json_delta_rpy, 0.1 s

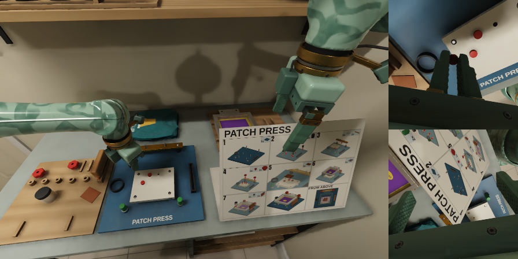R 396 -186 325, 0 0 -100, -99 17 0, 110. L 422 208 110, 0 0 -100, -59 -80 0, 12. Base. Camera 150 2 550, 71 1 -71, 2 -100 0

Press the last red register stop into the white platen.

{"left": {"position": {"x": 0.9, "y": -18.9, "z": -4.5}, "rotation": {"roll": 0.2, "pitch": 0.1, "yaw": -0.4}, "grip": 0.00}}
